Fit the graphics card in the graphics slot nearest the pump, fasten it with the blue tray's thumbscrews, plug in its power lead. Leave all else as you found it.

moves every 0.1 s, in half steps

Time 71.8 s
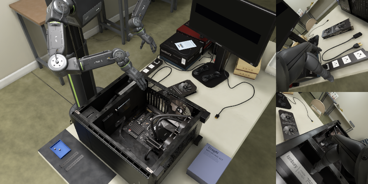C547 R495730484500600500589500454081t513490603i518589604m503589605r489590602l476588586e400687475 L512747582500600500411500546081t513510603i518411604m503410605r489410602l476412586e514667656

R498498502 L498498502
R498490502 L502496502502502500500
R498476502 L509490504504504503500
R501452506 L524480505505510505500
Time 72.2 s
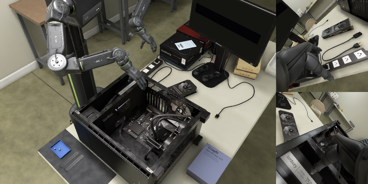C547 R494728484500600500589500454081t513490603i518589604m503589605r489590602l476588586e400686474 L513746582499600501412499547081t513510603i518411604m503410605r489410602l476412586e514666656

R504430511502498500500 L539466510509514508500
R511420529507496504500e531460486 L555452513509520508500
R520426551515492509500e550450486 L564440517507524507500
R529442577520488514500e571444490 L571426520501528506500
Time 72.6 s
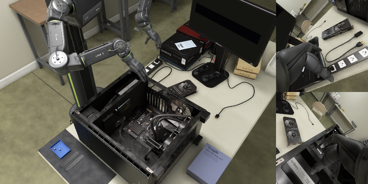C547 R497717489497600505590504457081t513490603i518589604m503590605r489590602l476588586e404681472 L521739584495600506418492556081t513510603i518411604m503410605r489410602l476412586e514658660

R537456599524486521500e590444500 L577416524497530504500
R536460607523486527500e600440508 L576408527492530498500
R530456606520490533500e606426513 L574406529489530494500e471458565
R519448587513496537500e601394514 L564414527489526492500e470474559
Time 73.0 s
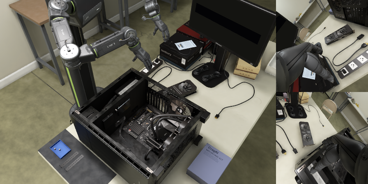C547 R502710506481597516591523465081t513490603i518589604m503590605r489590602l476588586e419671473 L534725588496600503429495570081t513510603i518411604m503410605r489410602l476412586e510648670

R508440563506504540500e590366518 L549432522491520492500e475482542
R500434531499514536500e571348520 L529456516493512495500e486488520
R495432503493522533500e552348525 L515476507e492494509
R492438488491524525500e535370527 L504490503498502498500
